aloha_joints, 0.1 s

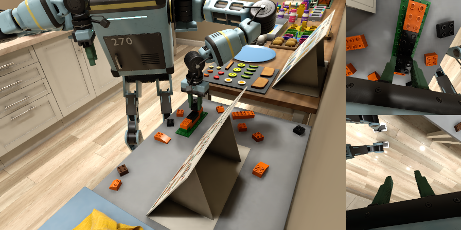R joints 120 36 -75 133 -73 100 -1, 320 -122 321, 0 0 -100, 99 17 0, 48. L joints 112 64 -121 136 65 -68 47, 314 271 74, 0 0 -100, -50 -86 0, 31. Torso joints 434. Base. Camera 1180 239 652, -81 -7 -58, -3 100 -8
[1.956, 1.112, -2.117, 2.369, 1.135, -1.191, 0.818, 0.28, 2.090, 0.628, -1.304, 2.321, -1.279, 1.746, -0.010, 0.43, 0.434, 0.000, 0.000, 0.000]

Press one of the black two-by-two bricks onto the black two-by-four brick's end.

[1.951, 1.110, -2.117, 2.366, 1.133, -1.188, 0.819, 0.00, 2.089, 0.628, -1.304, 2.321, -1.279, 1.746, -0.010, 0.43, 0.434, 0.000, 0.000, 0.000]
